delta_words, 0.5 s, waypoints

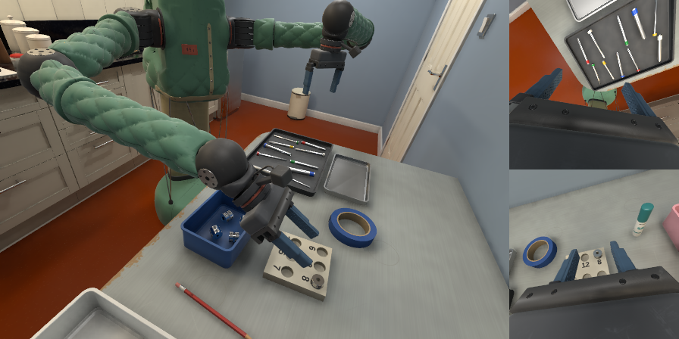R 130 349 289, 78 54 -31, -37 0 -93, 58. L 244 227 841, 0 100 0, -88 0 -47, 110. Camera 463, 6 56 82, 99 -10 0

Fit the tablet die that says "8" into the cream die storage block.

R left 14 up 33 away 6 tipaway 0 L right 0 tipaway 0
